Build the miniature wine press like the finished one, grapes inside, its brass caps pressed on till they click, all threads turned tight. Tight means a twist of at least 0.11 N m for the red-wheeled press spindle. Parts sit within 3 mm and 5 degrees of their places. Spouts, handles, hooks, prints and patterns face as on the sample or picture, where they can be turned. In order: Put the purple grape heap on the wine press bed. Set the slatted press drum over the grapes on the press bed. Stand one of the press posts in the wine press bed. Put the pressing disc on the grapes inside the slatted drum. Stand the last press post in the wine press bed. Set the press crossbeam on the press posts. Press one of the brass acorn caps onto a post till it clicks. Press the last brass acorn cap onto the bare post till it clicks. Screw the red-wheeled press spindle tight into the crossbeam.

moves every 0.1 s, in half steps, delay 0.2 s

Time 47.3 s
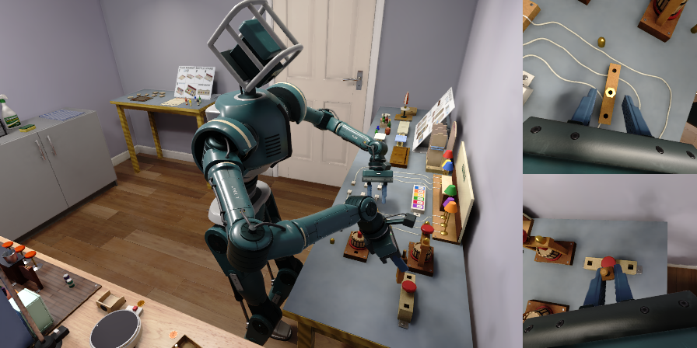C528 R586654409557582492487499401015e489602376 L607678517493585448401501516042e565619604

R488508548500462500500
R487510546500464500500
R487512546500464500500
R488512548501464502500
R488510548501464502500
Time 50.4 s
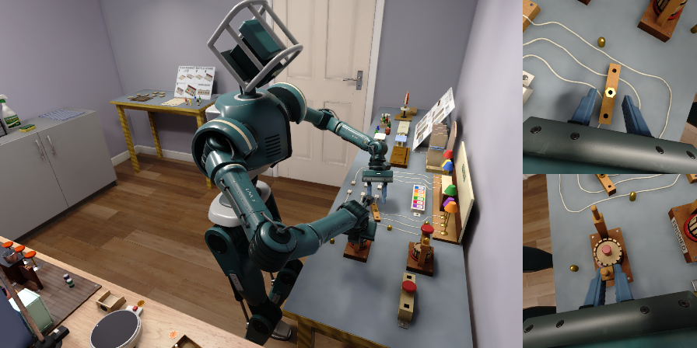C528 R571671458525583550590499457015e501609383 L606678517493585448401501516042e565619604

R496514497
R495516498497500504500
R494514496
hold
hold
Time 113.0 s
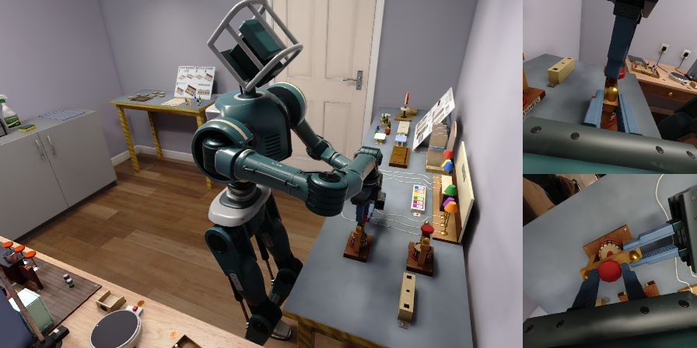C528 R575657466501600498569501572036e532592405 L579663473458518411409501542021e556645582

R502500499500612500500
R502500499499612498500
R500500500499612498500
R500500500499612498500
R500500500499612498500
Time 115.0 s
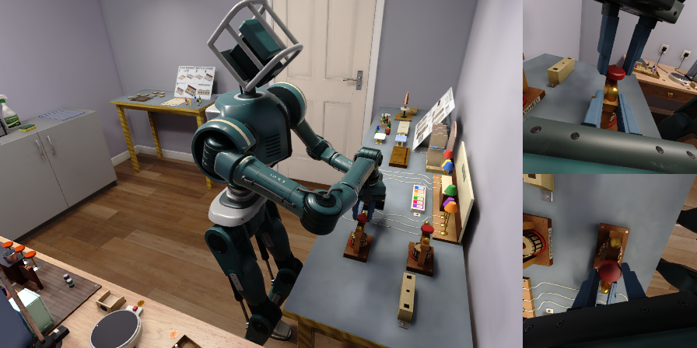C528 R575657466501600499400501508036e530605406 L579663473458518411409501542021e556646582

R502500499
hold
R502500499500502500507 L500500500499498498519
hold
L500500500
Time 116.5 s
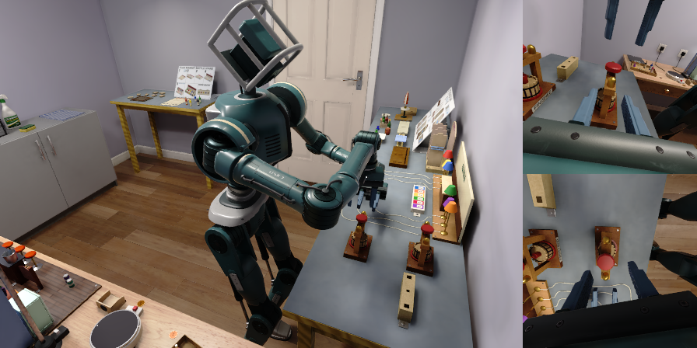C528 R571642465501600499401501515060e530600404 L586660487459518411409501542040e556642589

R447466492500478500500e481442469 L521468543
R466480494499486503500e487466482 L514478529
R483492497499494503500e495486494 L507492514e503492507
hold
R500500500
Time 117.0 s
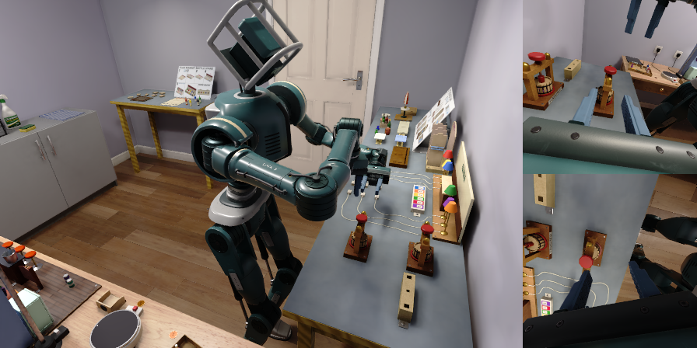C528 R558632463501600499400501497060e525588396 L591652499459518411409501542040e557634596

hold
L500500500
hold
hold
hold
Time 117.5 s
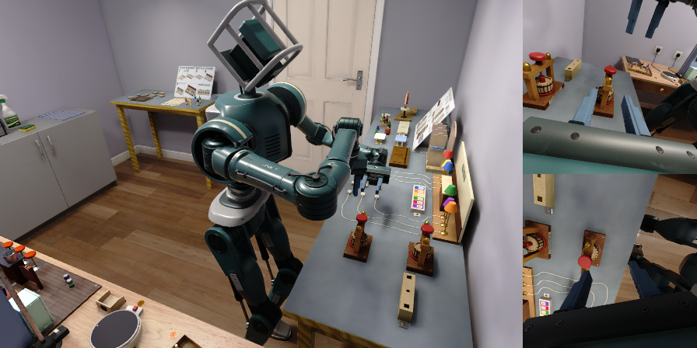C528 R558632463501600499400501497060e525588396 L591652499458518411409501542040e557634597

hold
hold
hold
hold
hold
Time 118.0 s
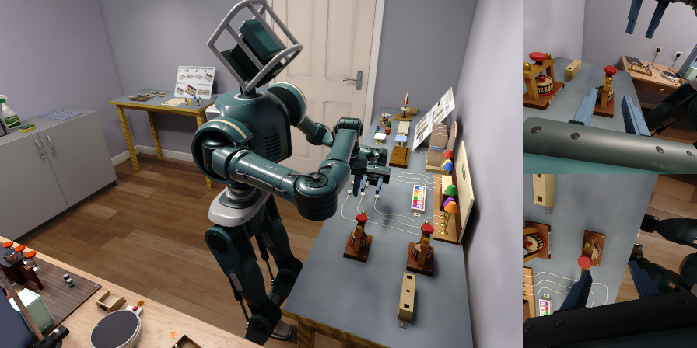C528 R558632463501600499400501497060e525588396 L591652499458518411409501542040e557634597

done
